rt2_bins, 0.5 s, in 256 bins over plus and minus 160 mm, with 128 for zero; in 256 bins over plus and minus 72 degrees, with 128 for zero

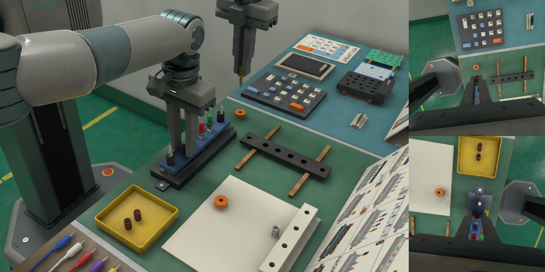R 507 -51 63, -1 0 -100, -100 4 1, 29. L 517 173 149, 0 0 -100, 100 -5 0, 10. Base. Camera 904 -568 622, -43 65 -63, 83 56 0

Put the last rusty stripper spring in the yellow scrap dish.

0 128 128 132 128 128 128 255 128 128 128 128 128 128 254 128 128 128
